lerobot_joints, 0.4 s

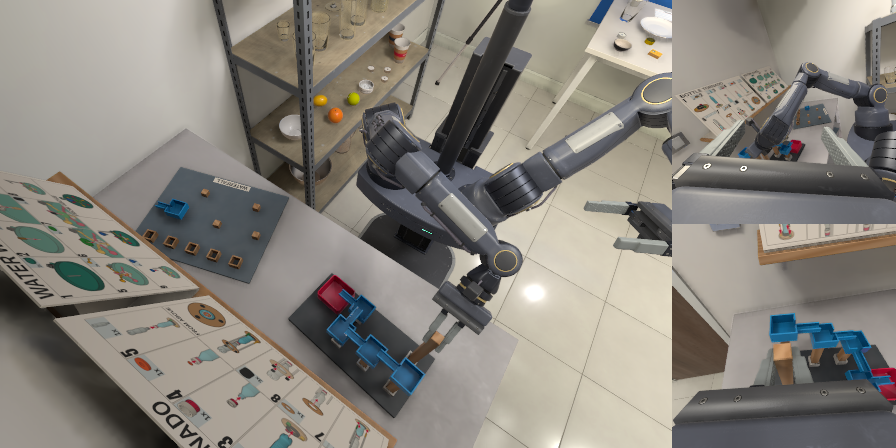R joints -38 66 34 72 81 -78 103, 537 202 258, 81 -10 -58, -13 -99 0, 20. L joints -19 -32 -59 102 42 102 59, 233 350 474, 44 -89 -7, -84 -39 -39, 110. Torso joints 510. Base. Camera 813 100 1021, -45 -26 -86, -56 83 4
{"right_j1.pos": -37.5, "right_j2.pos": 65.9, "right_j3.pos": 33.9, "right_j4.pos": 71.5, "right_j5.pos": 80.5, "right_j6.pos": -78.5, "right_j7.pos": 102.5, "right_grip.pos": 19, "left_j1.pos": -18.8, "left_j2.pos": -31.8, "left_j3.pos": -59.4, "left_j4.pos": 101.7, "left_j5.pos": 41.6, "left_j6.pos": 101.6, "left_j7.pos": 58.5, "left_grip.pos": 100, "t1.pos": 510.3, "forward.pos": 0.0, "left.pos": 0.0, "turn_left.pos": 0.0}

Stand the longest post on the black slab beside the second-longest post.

{"right_j1.pos": -37.6, "right_j2.pos": 67.5, "right_j3.pos": 32.9, "right_j4.pos": 72.2, "right_j5.pos": 79.4, "right_j6.pos": -78.0, "right_j7.pos": 104.4, "right_grip.pos": 0, "left_j1.pos": -18.8, "left_j2.pos": -31.8, "left_j3.pos": -59.4, "left_j4.pos": 101.7, "left_j5.pos": 41.6, "left_j6.pos": 101.6, "left_j7.pos": 58.5, "left_grip.pos": 100, "t1.pos": 510.3, "forward.pos": 0.0, "left.pos": -0.1, "turn_left.pos": 0.0}
